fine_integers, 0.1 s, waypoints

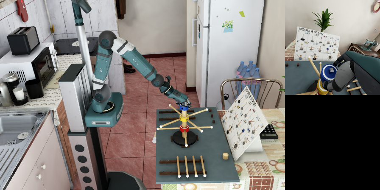R 550 -3 263, 21 32 -92, 86 -51 2, 32, tips 16 14 124, 15 77 125, 6 44 63. Base. Camera 531 -1474 1192, -13 86 -50, 99 11 -8
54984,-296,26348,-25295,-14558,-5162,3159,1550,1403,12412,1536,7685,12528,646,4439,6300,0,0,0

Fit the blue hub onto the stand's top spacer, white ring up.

55044,-369,26238,-25306,-14389,-5278,1701,1650,1603,12512,1536,7885,12628,646,4439,6400,6,0,-6
